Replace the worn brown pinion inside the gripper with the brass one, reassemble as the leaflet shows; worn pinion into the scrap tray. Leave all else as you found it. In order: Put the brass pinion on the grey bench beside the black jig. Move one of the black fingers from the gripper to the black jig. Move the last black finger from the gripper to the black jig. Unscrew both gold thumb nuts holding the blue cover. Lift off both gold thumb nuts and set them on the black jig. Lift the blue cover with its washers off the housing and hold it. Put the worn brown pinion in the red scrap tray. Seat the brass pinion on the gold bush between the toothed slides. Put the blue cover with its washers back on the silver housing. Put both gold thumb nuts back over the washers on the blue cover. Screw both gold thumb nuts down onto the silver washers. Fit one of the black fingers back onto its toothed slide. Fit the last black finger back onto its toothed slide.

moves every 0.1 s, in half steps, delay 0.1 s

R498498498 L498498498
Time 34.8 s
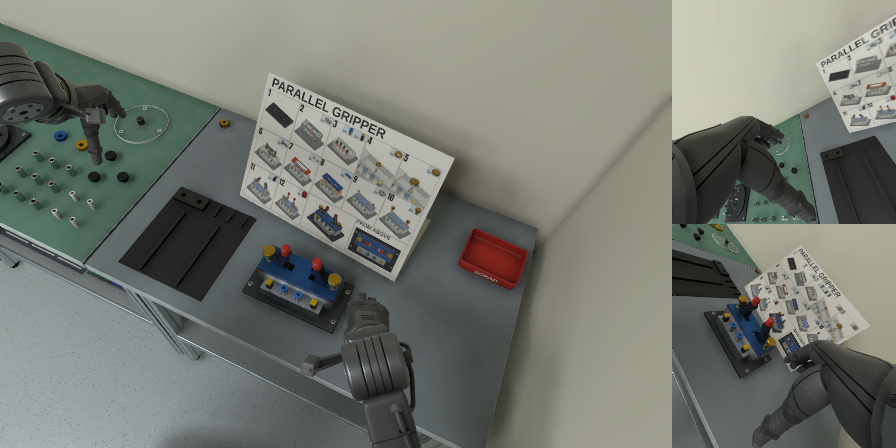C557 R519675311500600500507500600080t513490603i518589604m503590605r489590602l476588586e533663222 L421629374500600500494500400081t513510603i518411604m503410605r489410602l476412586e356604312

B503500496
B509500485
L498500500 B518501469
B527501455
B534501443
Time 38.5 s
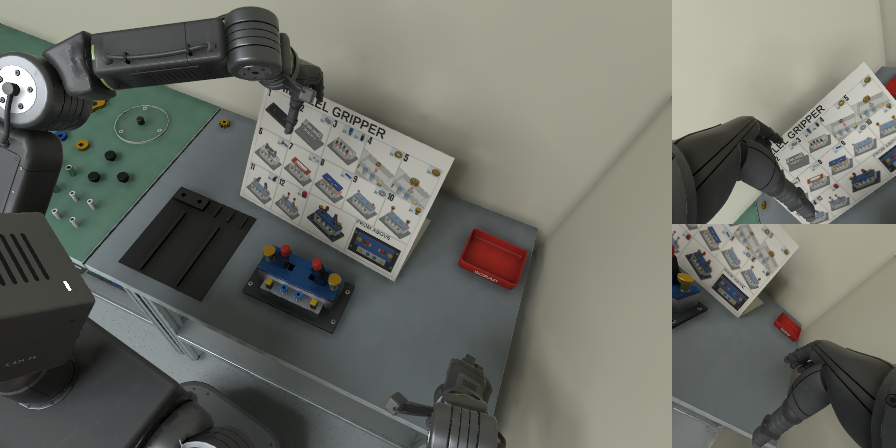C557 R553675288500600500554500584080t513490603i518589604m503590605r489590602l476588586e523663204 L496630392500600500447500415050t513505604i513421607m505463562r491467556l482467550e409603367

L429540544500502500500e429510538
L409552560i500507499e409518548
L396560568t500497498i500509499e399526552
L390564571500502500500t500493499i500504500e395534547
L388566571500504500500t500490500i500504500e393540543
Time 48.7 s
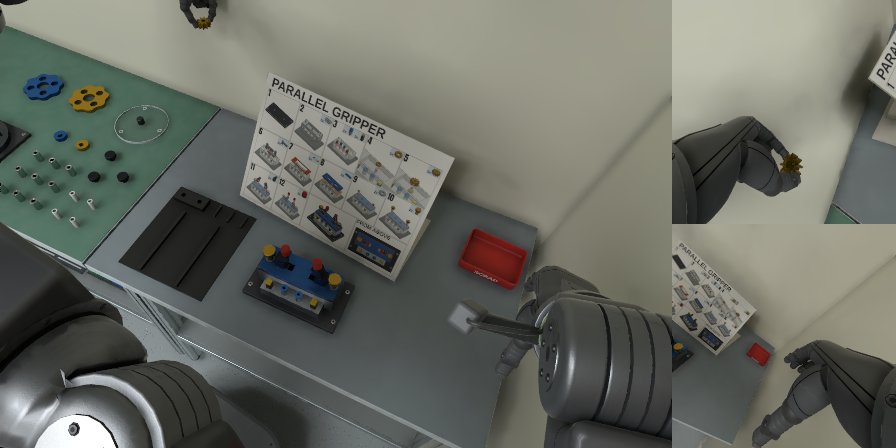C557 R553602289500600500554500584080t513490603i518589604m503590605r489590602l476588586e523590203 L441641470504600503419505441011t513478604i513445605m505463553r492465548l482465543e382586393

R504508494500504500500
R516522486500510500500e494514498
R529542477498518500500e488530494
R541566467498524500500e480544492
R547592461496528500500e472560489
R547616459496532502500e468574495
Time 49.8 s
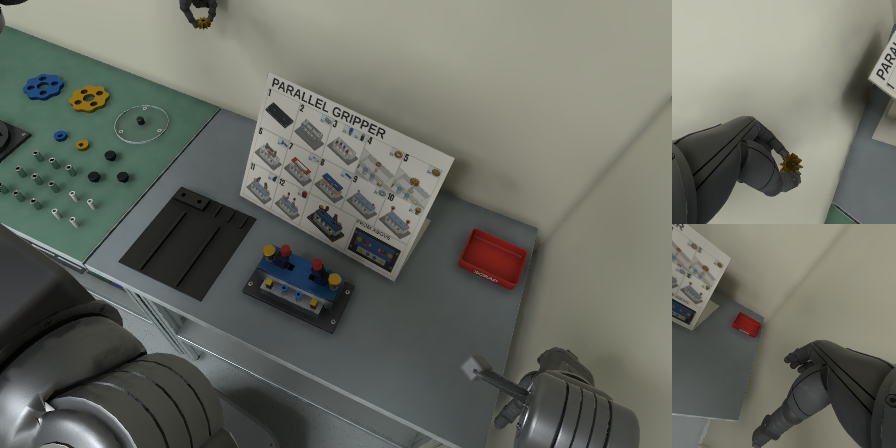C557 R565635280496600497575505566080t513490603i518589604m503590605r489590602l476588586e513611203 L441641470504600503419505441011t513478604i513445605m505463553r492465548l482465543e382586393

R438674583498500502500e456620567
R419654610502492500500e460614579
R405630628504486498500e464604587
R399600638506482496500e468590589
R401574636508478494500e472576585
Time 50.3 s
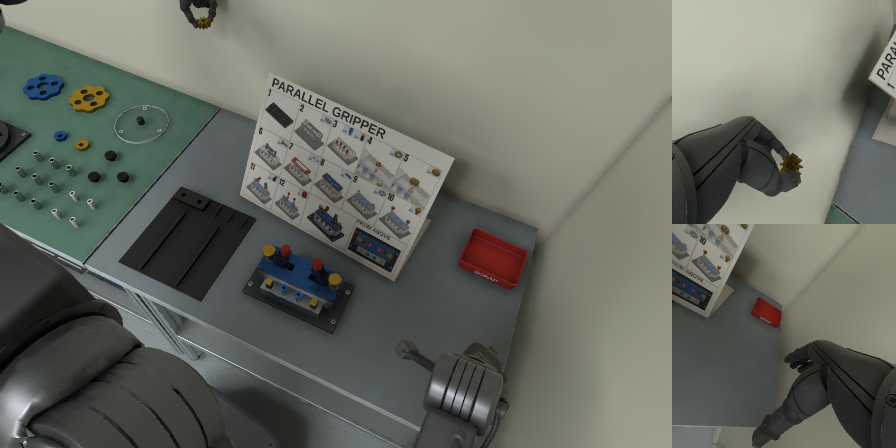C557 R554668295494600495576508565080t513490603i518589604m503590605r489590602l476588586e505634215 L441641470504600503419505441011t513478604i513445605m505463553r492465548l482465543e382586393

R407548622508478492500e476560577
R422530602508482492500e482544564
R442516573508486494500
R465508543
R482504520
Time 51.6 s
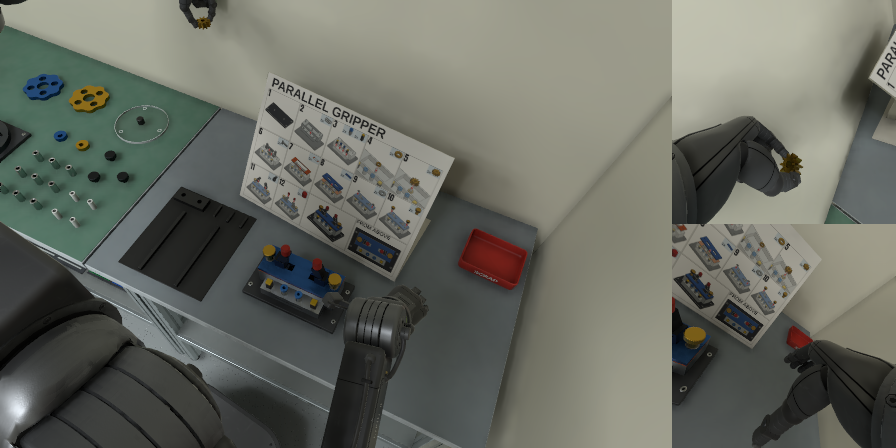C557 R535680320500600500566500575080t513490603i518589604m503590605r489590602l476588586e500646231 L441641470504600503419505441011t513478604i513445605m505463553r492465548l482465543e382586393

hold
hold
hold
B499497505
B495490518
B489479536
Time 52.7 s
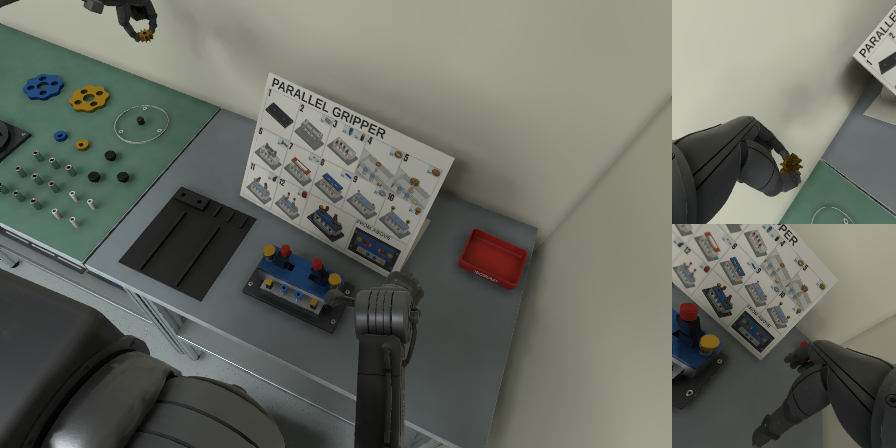C557 R534679327500600500549500587080t513490603i518589604m503590605r489590602l476588586e516646232 L411640454503600504433505426011t513478604i513445605m505463553r492465548l482465543e370586370

B492485526
hold
R494498502
hold
hold
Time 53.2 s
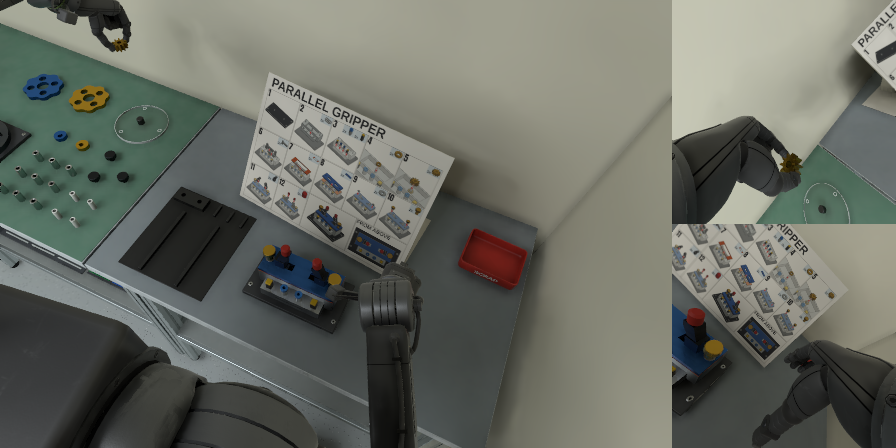C557 R533680330500600500543501590080t513490603i518589604m503590605r489590602l476588586e524647234 L402641449503600504438505422011t513478604i513445605m505463553r492465548l482465543e367586359

hold
hold
hold
hold
hold
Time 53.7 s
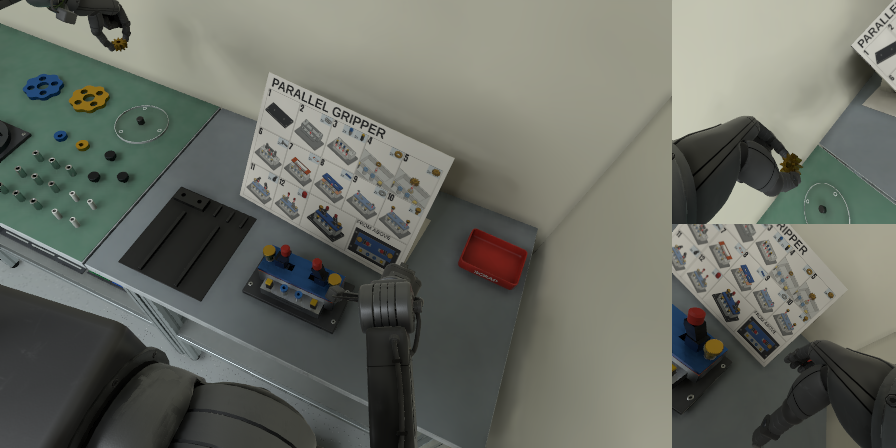C557 R534680330500600500544500590080t513490603i518589604m503590605r489590602l476588586e524646234 L402641448503600504438505422011t513478604i513445605m505463553r492465548l482465543e366586359

hold
hold
hold
hold
hold
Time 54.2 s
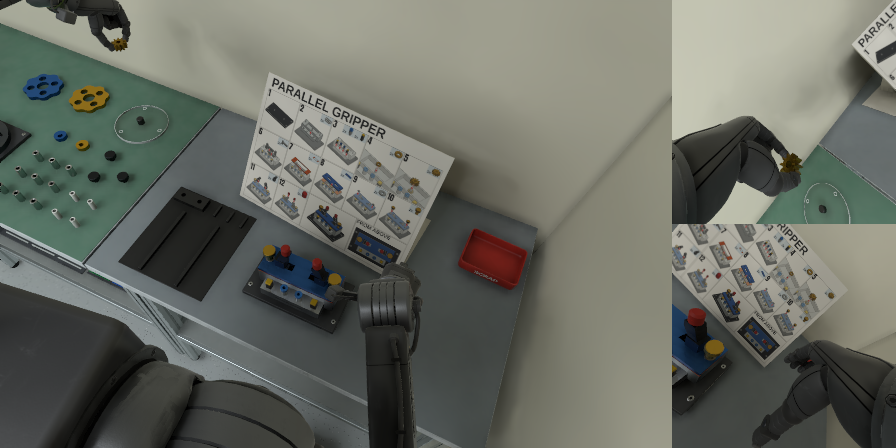C557 R534680330500600500544500590080t513490603i518589604m503590605r489590602l476588586e524646234 L402641449503600504438505422011t513478604i513445605m505463553r492465548l482465543e366586359

L502504494
L506516486500502500500
L515534474500506500500
L527560455500510500500e474532487
L542590433500514500500e468550485
L558622401500520500500e459572475
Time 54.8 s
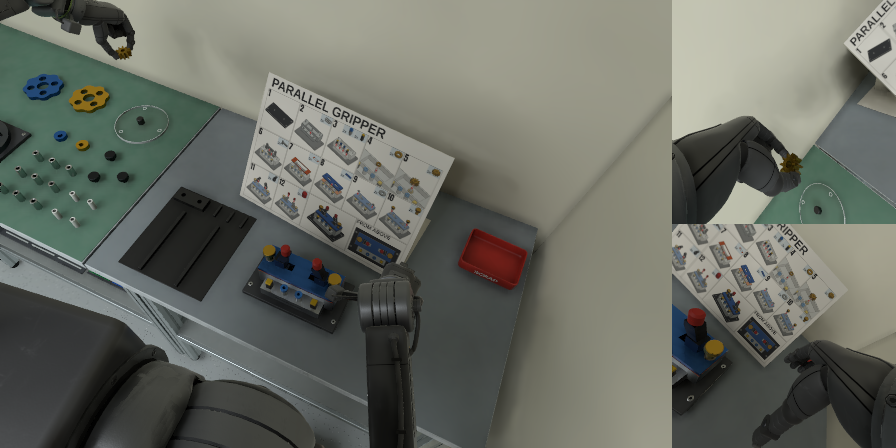C557 R534680330500600500544500590080t513490603i518589604m503590605r489590602l476588586e524646234 L404646446503600504436505423011t513478604i513445605m505463553r492465548l482465543e364588358

L573648368500524500500t499490497i501509498e453592463
L582660334500530498500t500488496i502510497e451608451
L585654312500532498500t500487496i502512497e453618439
L581634302500532498500t501486496i502515496r499499499e460620429
L573608302500528498500t502485495i503516495m500500499e464616419
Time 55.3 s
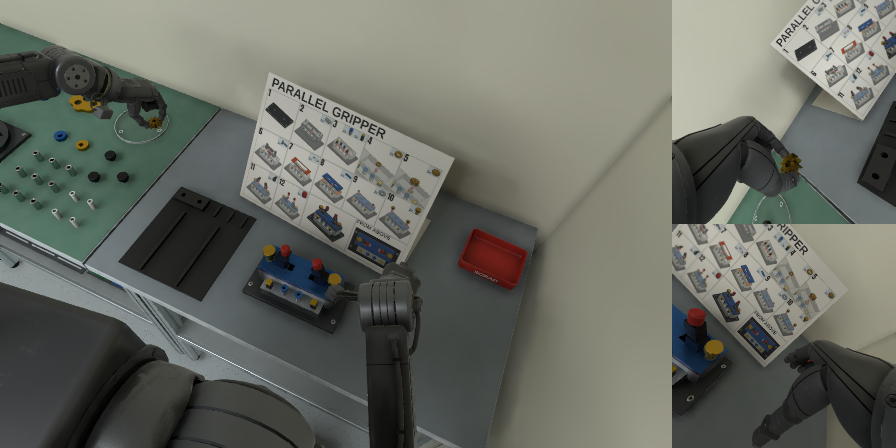C557 R534680330500600500544501590080t513490603i518589604m503590605r489590602l476588586e524646234 L418674421503600503424504435010t512477604i513445605m505463553r492465548l482465543e355605351

L563578309500522498500t502484495i503517494e468610413
L552548323500516498500e470598409
L540518341e472584407
L527490361500502498500e474568411
L515468384500496498500e474552419
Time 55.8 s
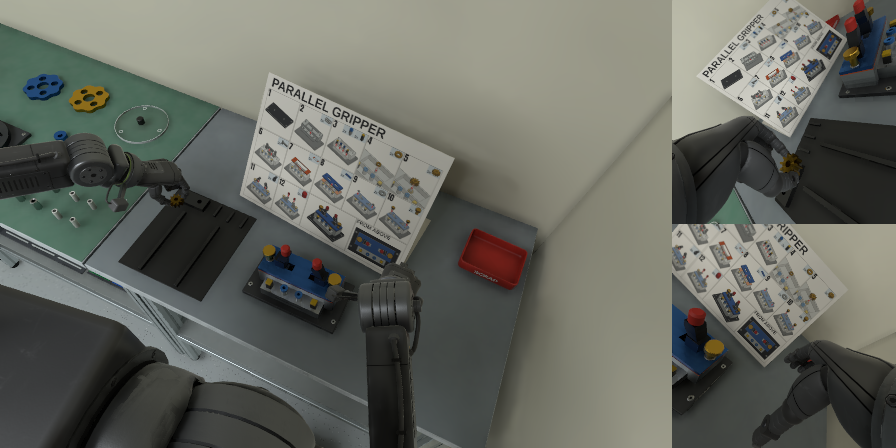C557 R534680330499600500544500590080t513490603i518589604m503590605r489590602l476588586e524647234 L431689384504600503416505447010t511477604i514446605m505463552r491464547l482465543e348626334

L504456410500492498500e478536433
L498456436500492500500e483522452
L495466460498494500500e489512470
Lt504484495
L498492490t503486496i501513496
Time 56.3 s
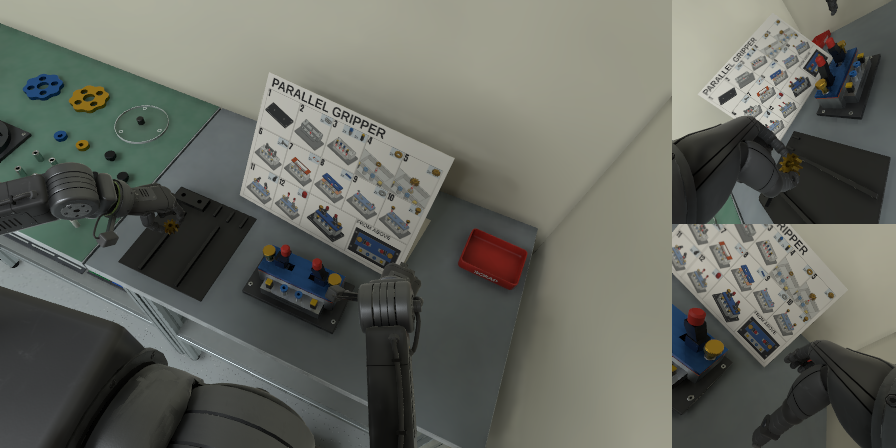C557 R534680330500600500544500590080t513490603i518589604m503590605r489590602l476588586e524646234 L432683367505600503418506444010t511477604i514446605m505463552r491464547l482465543e343633321

Lt502492498i500508498
L500498496500500500500t501493498i500506498
Lm500500501
hold
hold
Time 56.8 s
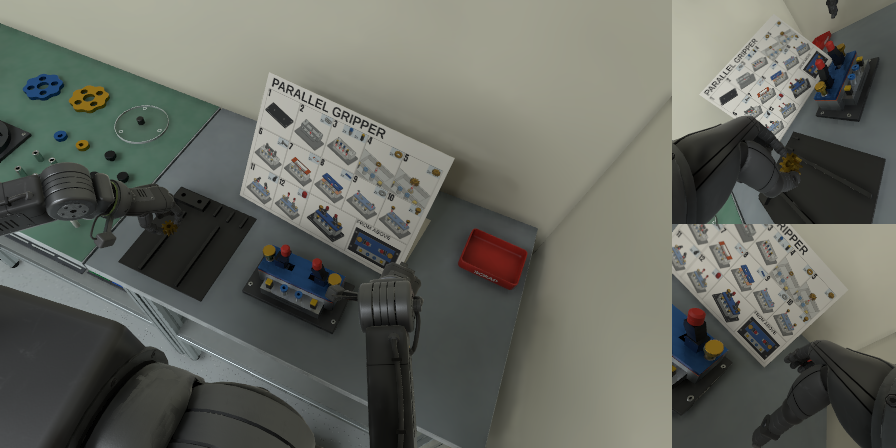C557 R534680330500600500544500590080t513490603i518589604m503590605r489590602l476588586e524646234 L432682366504600503418505443011t513477604i512445605m505463553r491464547l482465543e343634320

L508502492
L518504484
L543510467500502500500
L563516450500504500500
L586522432
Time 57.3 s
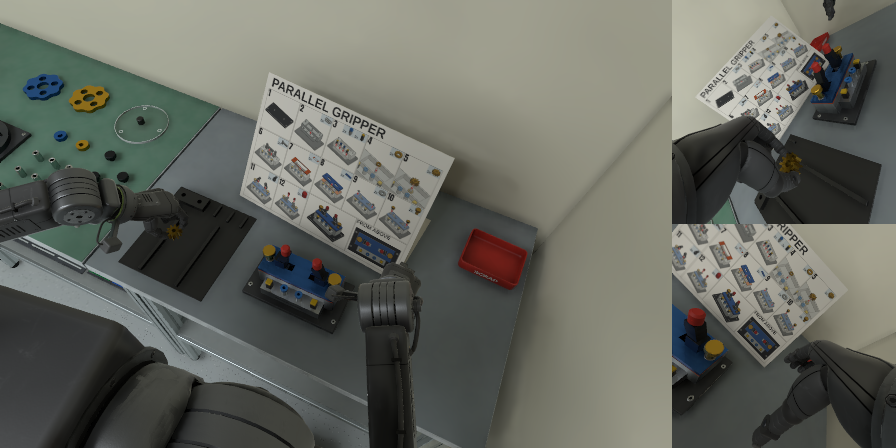C557 R534680330500600500544500590080t513490603i518589604m503590605r489590602l476588586e524646234 L436683363504600503418505443011t513477604i512444605m505463553r491464547l482465543e345636320

L600524422502506500500
L608526417502506500500
L612528415502506500500
L612528413500506500500t501492498i502509498
L612528415500506500500t501490497i502511497
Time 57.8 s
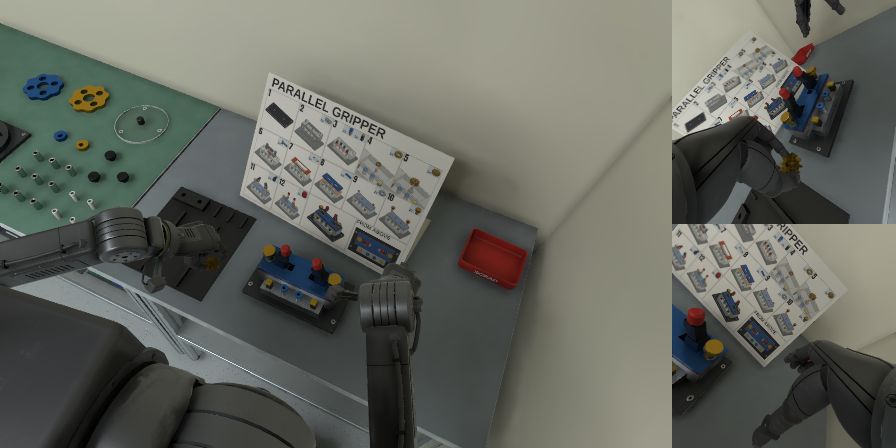C557 R534680330500600500544500590080t513490603i518589604m503590605r489590602l476588586e524646234 L456688348504600503416505447011t513477604i512444605m505463553r491464547l482465543e360647315

L610526413500508500500t501488497i502513497
L610528413t501486496i502514496
L608534415500506498500t501484495i502516495m500500499
L602544420500506498500i502517494
L577566440e571512470
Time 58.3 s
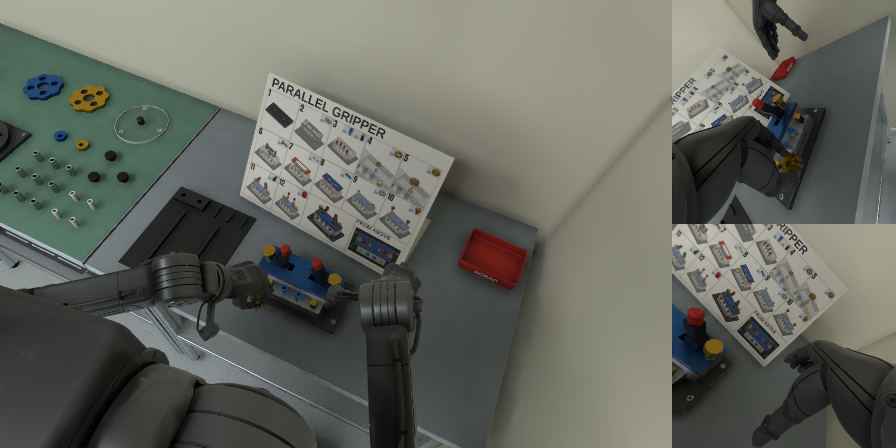C557 R534680330500600500544500590080t513490603i518589604m503590605r489590602l476588586e524647234 L480696330504600502413505451010t513476604i513445605m505463553r491464547l482465543e384655306

L547586461
L520588480
L504574492
L498552496
L496536498t501487496i502513496
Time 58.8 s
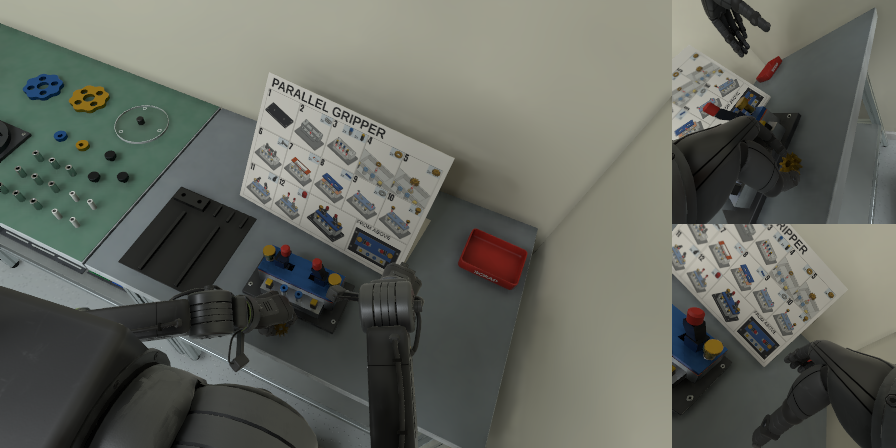C557 R534680330500600500544500590080t513490603i518589604m503590605r489590602l476588586e524647234 L486711326504600502413505452010t513477604i513446605m505463552r491464547l482465543e391656302

L498524498t501495499i501505499
Lt500501500i500499500
Lt500501500i500499500
Lt500502500i500499500
Lt500502500i500498500
Lt500505500i500495500m500500501r500500501l500500501
Lt500508500i500491499m500501505r500502503
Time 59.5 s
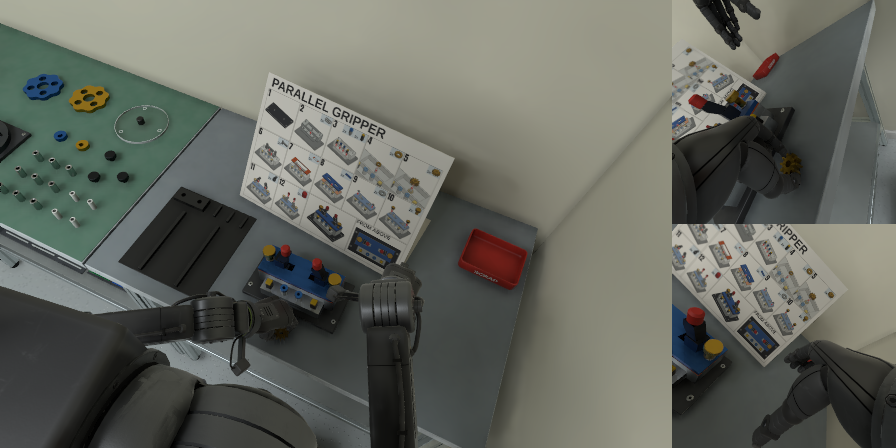C557 R534680330499600500544500590080t513490603i518589604m503590605r489590602l476588586e524647234 L486714325504600502413505452014t513479604i512443605m505463552r491464547l482465543e391657301

Lt500506501i500493500m500502506r500501502l500502504
Li500497500m500501506r500501505l500501503
Lm500500505
L496500500m500499504r500500502l501501503
Lt500499500r500500502
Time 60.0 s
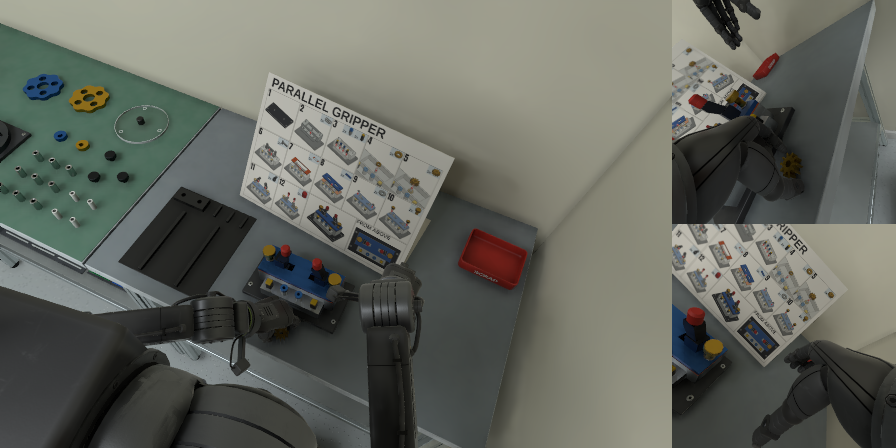C557 R534680330499600500544500590080t513490603i518589604m503590605r489590602l476588586e524647234 L486714325504600502413505452024t512486605i512435605m505464560r491466552l481466547e391657301

hold
L496500500l500500501
Lr500500501l500500501
hold
Lt499500499
Lr500501501
L498494498
L498482498
L498464498
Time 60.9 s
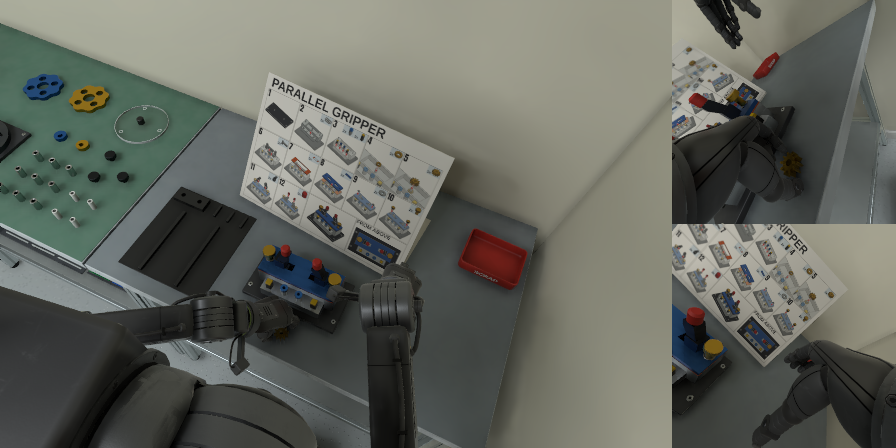C557 R534680330499600500544501590080t513490603i518589604m503590605r489590602l476588586e524647234 L486714326504600502413505452024t512486604i512435605m505463562r491466556l482468550e391657302

L498442498
L496426500t500500501
L492416504
L480416514500498500500
L459422531500492502500
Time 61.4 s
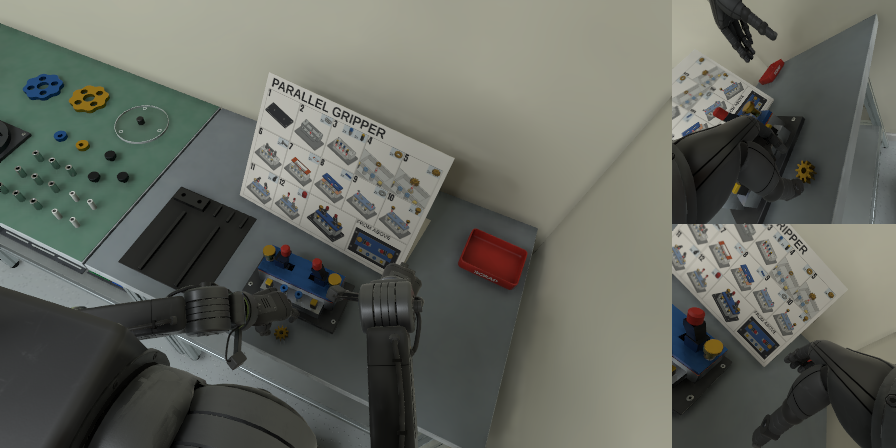C557 R534680330499600500544500590080t513490603i518589604m503590605r489590602l476588586e524647234 L486703326505600502413505452024t512486605i512435605m505463562r491466556l482468550e389656303

L437432550498486504500e457490529
L418442566498480506500e445486533
L408448580496476506500
L410454590496474506500
L424460592496470506500
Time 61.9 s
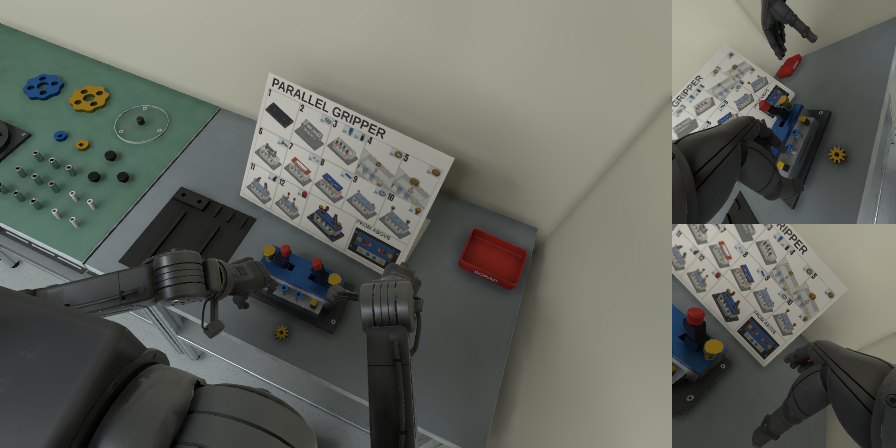C557 R534680330499600500544500590080t513490603i518589604m503590605r489590602l476588586e524646234 L475690335502600502417503444024t512486605i512435605m505463562r491466556l482468550e380655308

L446468587498462504500
L466476579500456502500
L484480576500452500500
L494482574502452500500
L500486570502454500500
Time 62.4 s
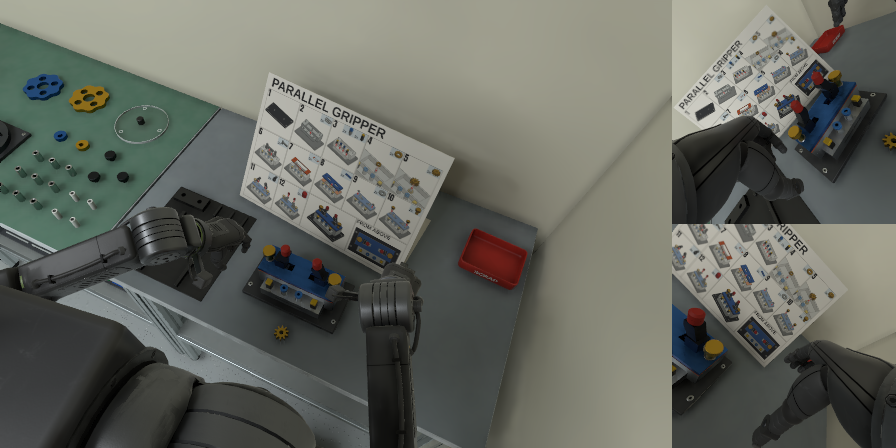C557 R534680330500600500544500590080t513490603i518589604m503590605r489590602l476588586e524646234 L464684352500600500434500425024t512486605i512435605m505463562r491466556l482468550e378653311

L501488560502460500500
L501490546500470500500
L499492530500480500500
L500496516
L498498506502494500500
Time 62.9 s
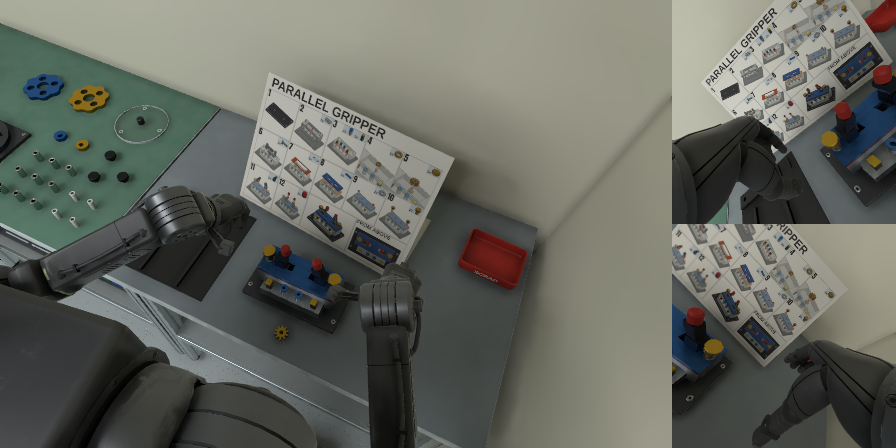C557 R534680330499600500544500590080t513490603i518589604m503590605r489590602l476588586e524646234 L465682364500600500455500411024t512486605i512435605m505463562r491466556l482468550e386653313

hold
hold
hold
hold
Lt500502500i501497501m500500503
L498498498t500509501i502489501m499497517
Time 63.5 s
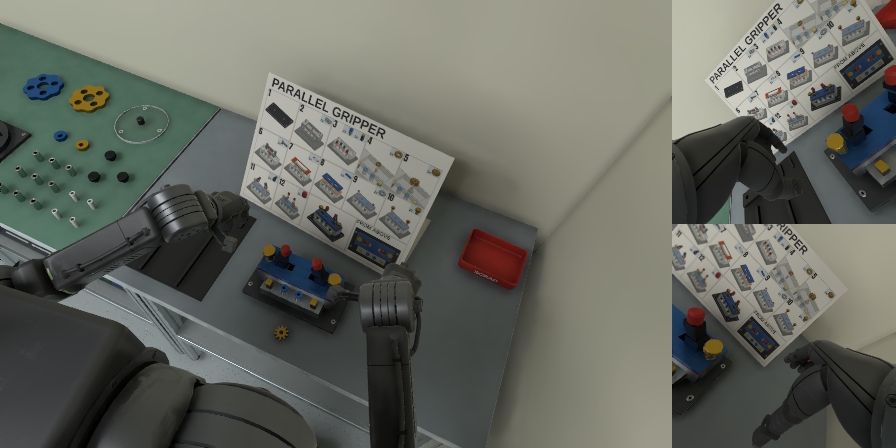C557 R534680330499600500544500590080t513490603i518589604m503590605r489590602l476588586e524646234 L465681365500600501457501410024t512486605i513435605m505463562r491466556l482468550e386653313

Lt500518500i504482500m499484534
Lt501521498i505483499m500458537
Lt501516498i505487498m501457525
Lm501464508
Lm501482500
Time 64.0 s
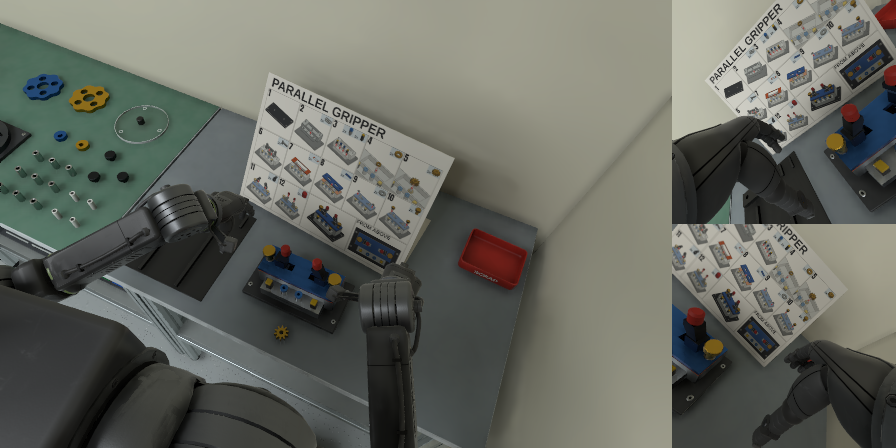C557 R534680330499600500544500590080t513490603i518589604m503590605r489590602l476588586e524646234 L465681365500600501457501410078t513508604i519413605m505423606r491466556l482468550e386653313

hold
Lm500497500
hold
Ri501500500r500493501l500499501
Rm501500500r500468497l501483506
Ri502500500m502500500r501447475l505456499
